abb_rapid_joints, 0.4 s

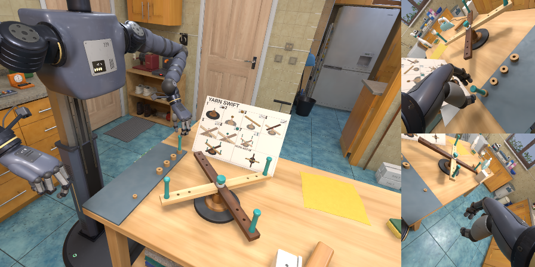R joints 51 118 -92 141 52 -18 26, 281 -371 222, 1 0 -100, 94 34 1, 29, tips 15 25 124, 23 68 126, 6 69 126, -10 41 66, -22 39 59. L joints 42 72 -90 139 9 -55 70, 340 206 130, 0 0 -100, -94 34 0, 31, tips 15 -24 124, 24 -69 126, 6 -70 125, -10 -40 66, -22 -39 60. Torso joints 884. Base. Camera 752 -606 648, -31 81 -50, 91 40 8
T_ROB_R: MoveAbsJ [51.2,118.0,-91.7,141.4,51.6,-17.7,25.5], vmax, fine, tool0;
T_ROB_R: g_MoveTo 28.9;
T_ROB_R: Set_thumb [15.3,24.7,124.4];
T_ROB_R: Set_index [23.3,68.4,125.7];
T_ROB_R: Set_middle [6.3,68.9,125.6];
T_ROB_R: Set_ring [-9.9,40.6,66.1];
T_ROB_R: Set_little [-21.5,39.2,59.3];
T_ROB_L: MoveAbsJ [42.4,72.0,-89.9,138.6,8.6,-54.8,70.5], vmax, fine, tool0;
T_ROB_L: g_MoveTo 30.5;
T_ROB_L: Set_thumb [14.9,-23.9,124.2];
T_ROB_L: Set_index [24.1,-69.3,125.5];
T_ROB_L: Set_middle [6.3,-69.5,125.3];
T_ROB_L: Set_ring [-9.9,-40.3,66.1];
T_ROB_L: Set_little [-21.7,-39.0,59.7];
Set_torso [883.6];
Set_base [0.0,0.0,0.0];

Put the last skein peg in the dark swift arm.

T_ROB_R: g_MoveTo 29.1;
T_ROB_R: Set_thumb [15.4,24.0,124.4];
T_ROB_R: Set_middle [6.3,69.0,125.6];
T_ROB_R: Set_ring [-9.9,40.6,66.2];
T_ROB_R: Set_little [-21.3,39.2,59.3];
T_ROB_L: MoveAbsJ [40.2,70.5,-90.4,135.8,5.6,-53.5,71.7], vmax, fine, tool0;
T_ROB_L: g_MoveTo 25.7;
T_ROB_L: Set_thumb [14.9,-27.9,124.3];
T_ROB_L: Set_index [24.1,-64.3,125.5];
T_ROB_L: Set_middle [6.3,-65.5,125.3];
T_ROB_L: Set_ring [-9.9,-39.8,66.0];
T_ROB_L: Set_little [-21.5,-39.0,59.8];
